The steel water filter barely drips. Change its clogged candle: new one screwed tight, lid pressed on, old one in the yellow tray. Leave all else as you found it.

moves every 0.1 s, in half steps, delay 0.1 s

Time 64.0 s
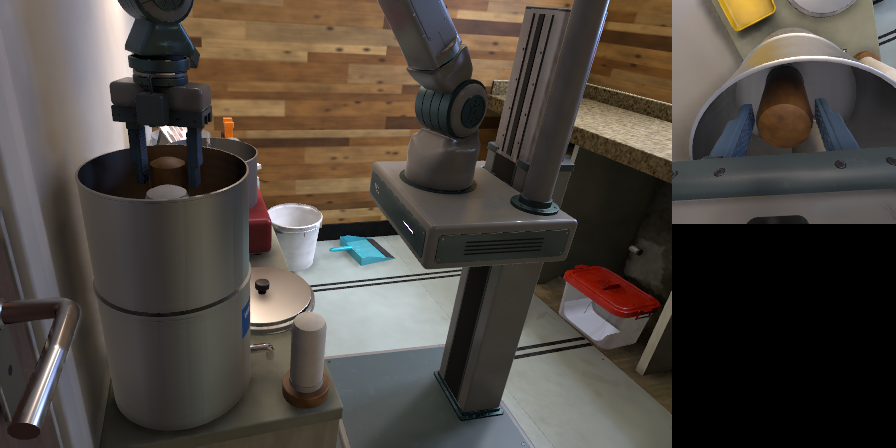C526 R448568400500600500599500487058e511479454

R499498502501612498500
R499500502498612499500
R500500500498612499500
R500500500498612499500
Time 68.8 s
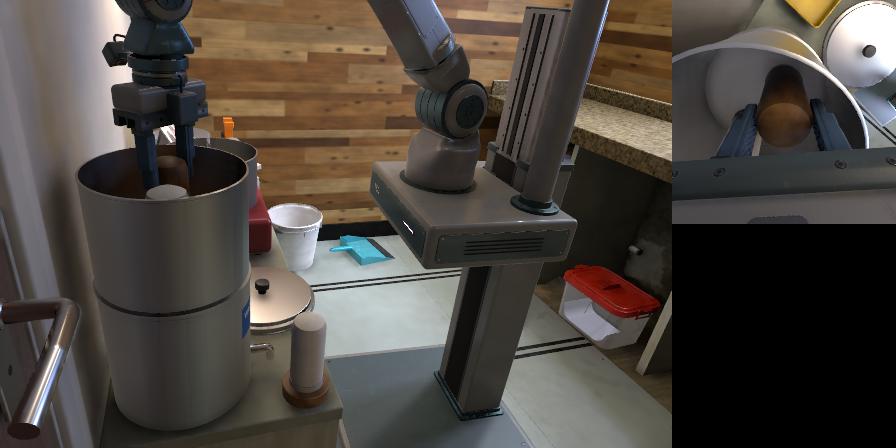C526 R448568400501600500539499592049e505480460

R500498500499396502500
R500498500499434502500
hold
hold
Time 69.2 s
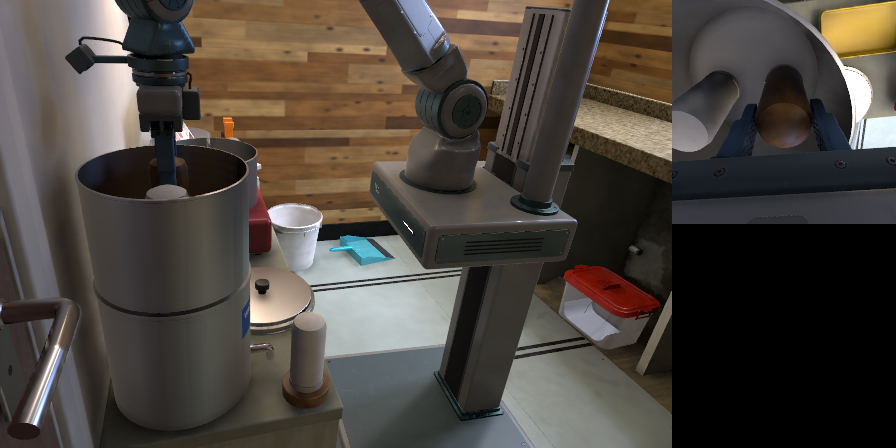C526 R448568400501600500471500596049e501481464

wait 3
R500496500
hold
hold
R500498500499544502510
R500498500499588502509
R500498500499604502500
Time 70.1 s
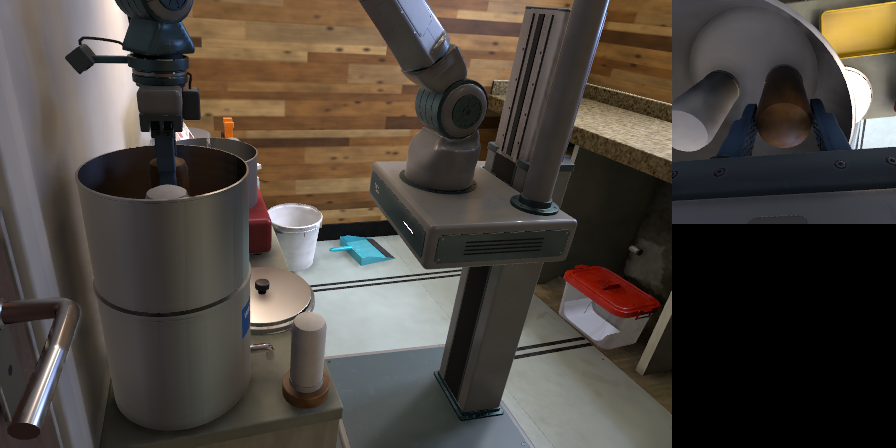C526 R448568400501600500482500598057e502481464

R500500500498606499500
R500500500498606499500
R500500500500606500500
R502500501500606500500
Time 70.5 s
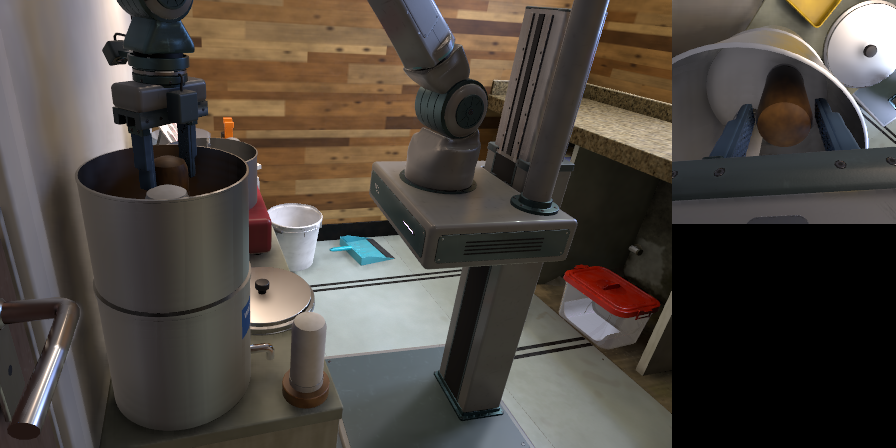C526 R448567400500600500557500582058e506480460

R500500500498606499500
R500500500498606499500
R499500502500606500500
R500500500500606500500e521498475
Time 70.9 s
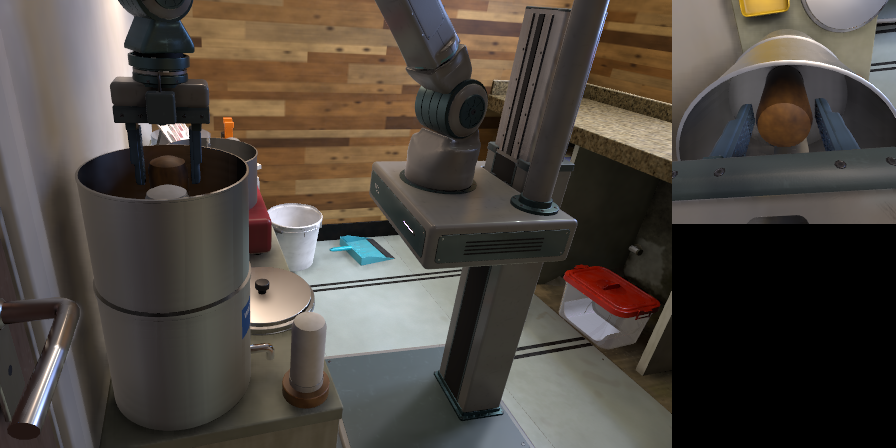C526 R448567399500600499599500517058e509479456

R500500500498606499500
R500500500498606499500
R500500503501606498500
R502498501501606498500
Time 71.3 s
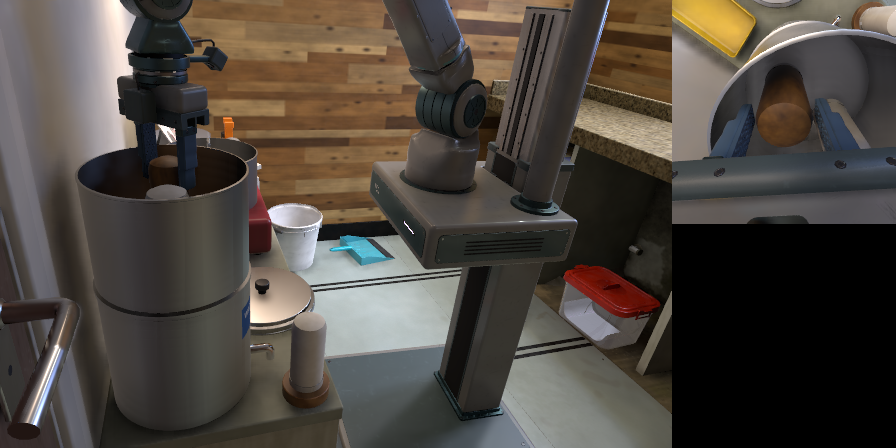C526 R448567399500600499581500441058e513478451

R500498500500606500500
R499500502498606499500
R500502500498606499500
R500500500500606500500
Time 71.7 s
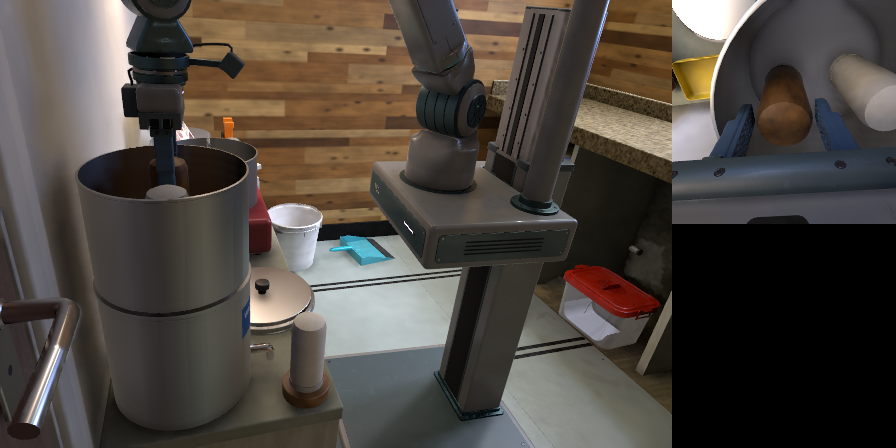C526 R448567400500600500515500401058e516479447

R500500500500606500500
R500500500498606499500
R500500500498606499500e519506474
R502500501500606500500
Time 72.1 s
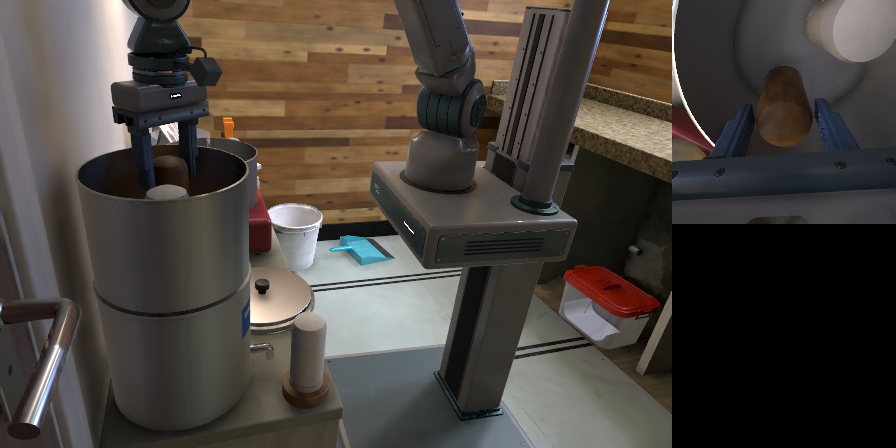C526 R448567400500600500440500420058e519480443

R502500501500606500500
R499500502500606500500
R499500502498606499500
R500500500498606499500
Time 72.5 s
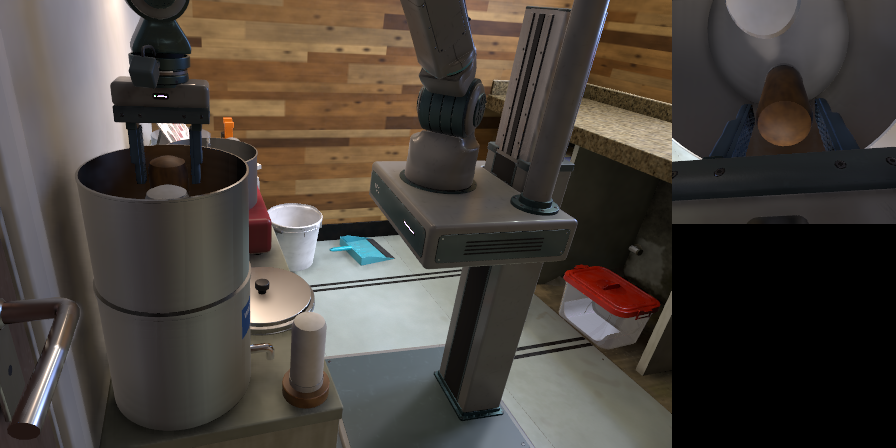C526 R448567400500600500400500497058e524482437

R500500500500598500500
R500500500500560500500
R500498500500522500500
hold
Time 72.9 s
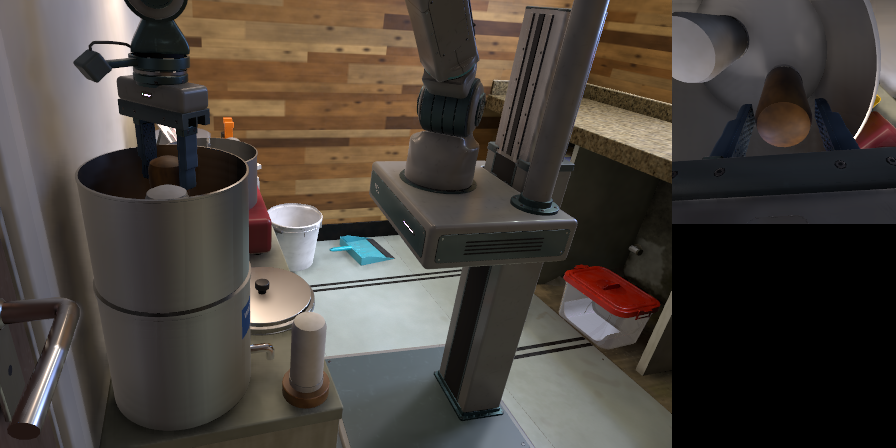C526 R448567399500600500414500550058e526483434

hold
hold
hold
R500500500500458500460
R500500500500416500460
